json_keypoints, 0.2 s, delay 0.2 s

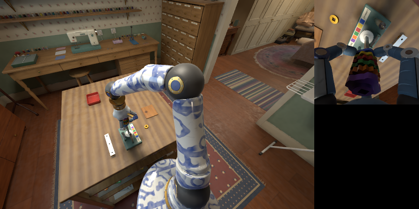R 453 192 148, 0 0 -100, -24 97 0, 36, tips 0 -30 132, 21 11 132, -21 12 132. Base. Camera 18 129 720, 67 -19 -72, -28 -96 0
{"arm": {"points": [452.4, 192.4, 268.1, 459.3, 164.5, 148.2, 445.8, 219.2, 148.0], "thumb": [0.0, -30.0, 132.4], "index": [21.4, 11.3, 132.2], "middle": [-21.2, 11.8, 132.4]}, "base": [0.0, 0.0, 0.000]}

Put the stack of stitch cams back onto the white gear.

{"arm": {"points": [451.0, 194.6, 244.9, 456.3, 173.8, 125.0, 445.8, 214.2, 124.8], "thumb": [0.0, -25.3, 130.6], "index": [15.4, 7.6, 129.2], "middle": [-16.0, 8.1, 129.9]}, "base": [-0.1, 0.1, 0.000]}
